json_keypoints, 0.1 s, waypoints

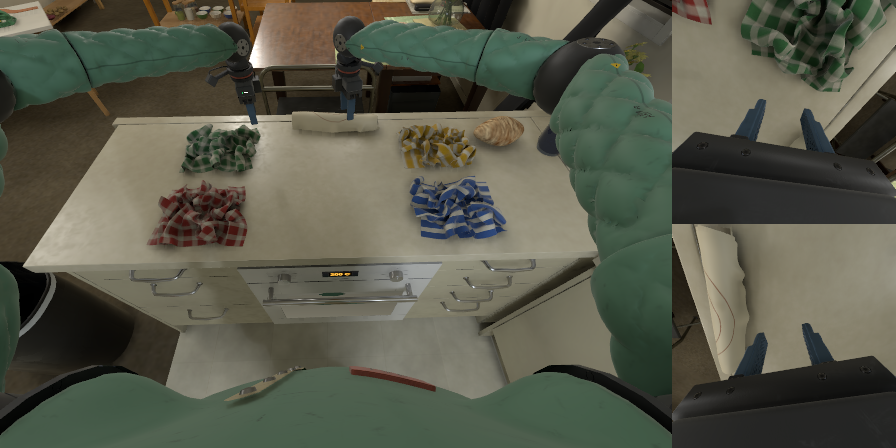R 930 -36 1070, 1 0 -100, -95 -31 -1, 50. L 921 265 1060, 1 0 -100, 97 25 1, 50. Base. Head 0 55. Camera 134 1 1584, 57 0 -82, 0 -100 0
{"right": {"points": [928.8, -36.1, 1189.5, 962.9, -25.1, 1069.8, 896.5, -46.7, 1069.3]}, "left": {"points": [920.1, 265.5, 1180.0, 954.5, 274.2, 1060.2, 887.0, 256.7, 1059.8]}, "base": [0.0, 0.0, 0.000], "head": [-0.002, 0.959]}

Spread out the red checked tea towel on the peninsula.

{"right": {"points": [875.7, 13.5, 1186.7, 906.6, 30.4, 1066.8, 845.5, -3.4, 1066.6]}, "left": {"points": [868.1, 302.2, 1178.8, 899.8, 317.3, 1058.9, 837.2, 286.8, 1058.8]}, "base": [0.0, 0.1, 0.001], "head": [-0.004, 0.955]}
